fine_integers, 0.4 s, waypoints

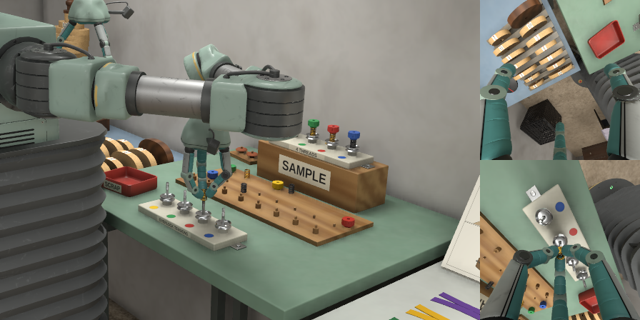R 346 -251 83, 0 0 -100, -50 87 0, 7, tips 0 -11 146, 10 6 146, -11 6 146. L 382 231 260, 0 0 -100, 0 -100 0, 142, tips 0 82 147, 71 -41 147, -71 -41 147. Base. Camera -494 -1268 559, 64 70 -30, 75 -66 4
34600,-25107,8304,-8046,30333,30,722,0,-1071,14554,1000,562,14630,-1097,629,14640,38196,23089,26026,-31408,-25,35,14210,0,8200,14657,7109,-4104,14653,-7109,-4103,14653,0,0,0

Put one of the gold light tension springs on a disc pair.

34599,-25085,7479,-8044,30331,24,0,0,77,13898,-674,-261,13632,548,-337,13602,38182,23083,26031,-31414,-25,31,14210,0,8202,14656,7110,-4104,14653,-7109,-4103,14653,-3,4,2
